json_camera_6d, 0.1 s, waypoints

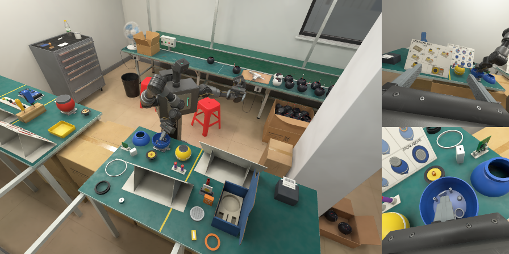R -219 87 1421, -50 86 14, -73 -50 47, 0. L 348 -232 1508, -41 66 -63, -91 -30 27, 110. Base. Camera 1140, 5 -73 -68
{"right": {"position": [-0.219, 0.087, 1.421], "rotation": [-0.472, -0.137, -0.871, -0.727, -0.499, 0.472], "gripper": 0.000}, "left": {"position": [0.348, -0.232, 1.508], "rotation": [0.011, -0.688, -0.726, -0.913, -0.303, 0.273], "gripper": 0.110}, "base": [0.000, 0.000, 0.000]}

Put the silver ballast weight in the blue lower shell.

{"right": {"position": [-0.219, 0.083, 1.418], "rotation": [-0.471, -0.139, -0.871, -0.728, -0.497, 0.472], "gripper": 0.000}, "left": {"position": [0.348, -0.233, 1.508], "rotation": [0.011, -0.688, -0.726, -0.913, -0.303, 0.273], "gripper": 0.110}, "base": [0.000, 0.000, 0.001]}
